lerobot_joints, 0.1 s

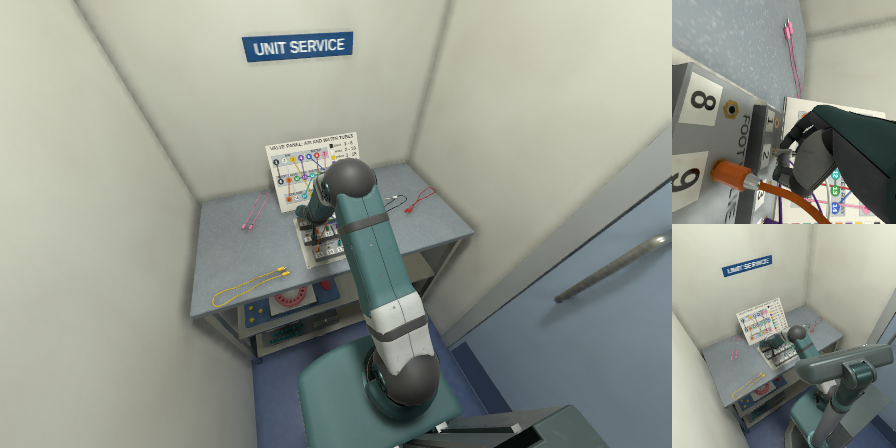R joints -4 45 103 -20 -54, 714 24 42, 45 -46 -77, 72 69 1, 0, tips 14 35 106, 18 56 110, 7 45 63. Torso joints 639. Base. Head -19 47. Camera 15 147 740, 65 -22 -73, -32 -95 0
{"j1.pos": -3.7, "j2.pos": 44.5, "j3.pos": 102.6, "j4.pos": -19.9, "j5.pos": -53.9, "grip.pos": 0, "thumb_x.pos": 14.3, "thumb_y.pos": 35.0, "thumb_z.pos": 106.0, "index_x.pos": 18.3, "index_y.pos": 56.2, "index_z.pos": 110.3, "middle_x.pos": 6.5, "middle_y.pos": 44.6, "middle_z.pos": 62.9, "t1.pos": 638.6, "forward.pos": 0.0, "left.pos": 0.0, "turn_left.pos": 0.0, "pan.pos": -18.8, "tilt.pos": 47.0}

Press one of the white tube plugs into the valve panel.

{"j1.pos": -3.7, "j2.pos": 44.4, "j3.pos": 102.6, "j4.pos": -19.4, "j5.pos": -53.9, "grip.pos": 0, "thumb_x.pos": 14.8, "thumb_y.pos": 37.0, "thumb_z.pos": 105.0, "index_x.pos": 18.8, "index_y.pos": 53.7, "index_z.pos": 108.8, "middle_x.pos": 6.5, "middle_y.pos": 44.6, "middle_z.pos": 63.3, "t1.pos": 638.3, "forward.pos": 0.1, "left.pos": 0.0, "turn_left.pos": 0.0, "pan.pos": -18.7, "tilt.pos": 47.0}
